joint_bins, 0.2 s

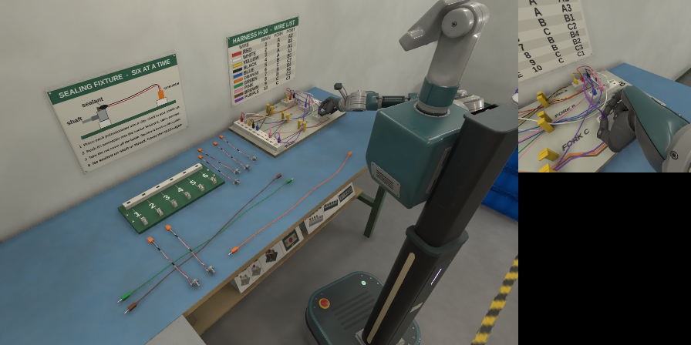R joints 59 51 -77 98 19 -43 122, 667 -148 858, 43 57 -70, 82 -57 4, 0, tips 17 36 106, 18 57 108, 7 45 62, -10 44 55, -22 42 50. Torso joints 649. Base. Camera -376 672 1608, 68 -34 -65, -45 -89 -1

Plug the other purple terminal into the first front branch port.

128 128 128 128 128 128 128 1 129 131 126 130 125 126 128 128 129 128 128 128 128 128 128 128 128 128 128
